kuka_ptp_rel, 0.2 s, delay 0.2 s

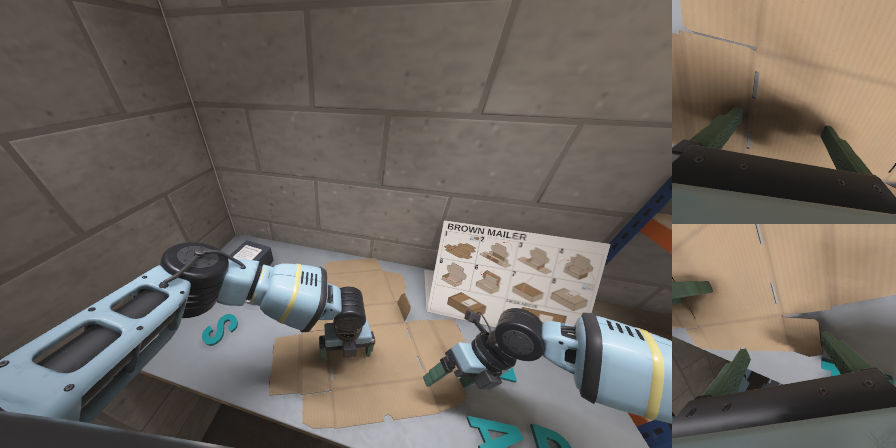R joints 72 60 -96 112 86 -55 35, 333 -223 65, -8 37 -92, 20 -90 -38, 100. L joints 82 10 -113 85 76 -64 94, 388 15 15, 0 0 -100, 21 -98 0, 110. Torso joints 519. Base. Camera 93 10 660, 81 9 -58, 11 -99 0

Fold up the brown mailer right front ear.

R: PTP_REL {A1 0.40, A2 -1.74, A3 0.33, A4 1.78, A5 -1.78, A6 -0.67, A7 4.19}
R: GRIP(98.3)
L: PTP_REL {A1 0.02, A2 -0.04, A3 0.03, A4 -0.10, A5 0.05, A6 -0.02, A7 -0.07}
L: GRIP(110.0)
